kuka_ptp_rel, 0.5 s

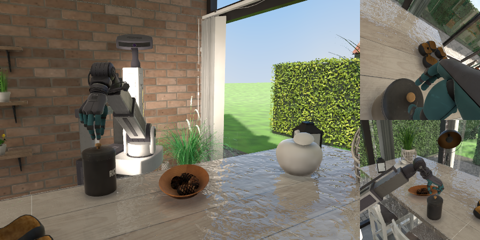R joints 77 122 168 0 -87 -1, 203 -637 1312, -3 3 -100, 23 -97 -4, 39, tips 15 22 121, 24 77 123, 6 75 122, -8 30 71, -18 31 63. Torso joints 676. Camera 702 -1371 1494, -28 95 -16, 96 28 0

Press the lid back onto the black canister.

PTP_REL {A1 -0.11, A2 4.05, A3 10.1, A4 -0.06, A5 -4.05, A6 0.05}
GRIP(55.1)
SET_thumb({thumb_x 0.0, thumb_y -4.7, thumb_z 1.0})
SET_index({index_x 0.0, index_y 1.1, index_z 0.4})
SET_middle({middle_x 0.0, middle_y 2.2, middle_z 1.0})
SET_ring({ring_x 0.1, ring_y 1.5, ring_z 5.3})
SET_little({little_x -0.5, little_y 1.5, little_z 7.0})
